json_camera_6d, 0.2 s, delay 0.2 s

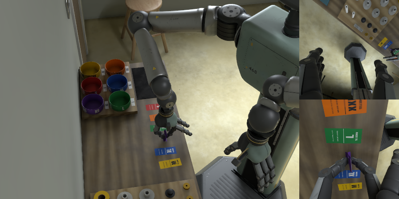R 67 153 1650, 1 67 74, 98 -14 12, 0, tips 0 -10 146, 23 103 129, 0 7 148, -23 103 128. L 290 202 1151, 0 67 74, -65 -57 51, 126, tips 0 76 145, 23 -74 147, 0 -74 147, -23 -74 147. Base. Camera 2172, 0 -67 -74
{"right": {"position": [0.067, 0.153, 1.650], "rotation": [-0.181, -0.727, 0.662, 0.983, -0.140, 0.116], "gripper": 0.000, "thumb": [0.000, -0.010, 0.146], "index": [0.023, 0.103, 0.129], "middle": [0.000, 0.007, 0.148], "ring": [-0.023, 0.103, 0.128]}, "left": {"position": [0.290, 0.202, 1.151], "rotation": [-0.763, 0.481, -0.432, -0.646, -0.567, 0.510], "gripper": 0.126, "thumb": [0.000, 0.076, 0.145], "index": [0.023, -0.074, 0.147], "middle": [0.000, -0.074, 0.147], "ring": [-0.023, -0.074, 0.147]}, "base": [0.000, 0.000, 0.000]}

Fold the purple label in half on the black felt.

{"right": {"position": [0.066, 0.138, 1.642], "rotation": [-0.182, -0.727, 0.662, 0.983, -0.140, 0.116], "gripper": 0.000, "thumb": [0.000, 0.001, 0.141], "index": [0.023, 0.095, 0.136], "middle": [0.000, -0.011, 0.140], "ring": [-0.023, 0.095, 0.135]}, "left": {"position": [0.290, 0.202, 1.151], "rotation": [-0.763, 0.481, -0.432, -0.646, -0.568, 0.510], "gripper": 0.126, "thumb": [0.000, 0.076, 0.145], "index": [0.023, -0.074, 0.147], "middle": [0.000, -0.074, 0.147], "ring": [-0.023, -0.074, 0.147]}, "base": [0.000, 0.000, 0.000]}
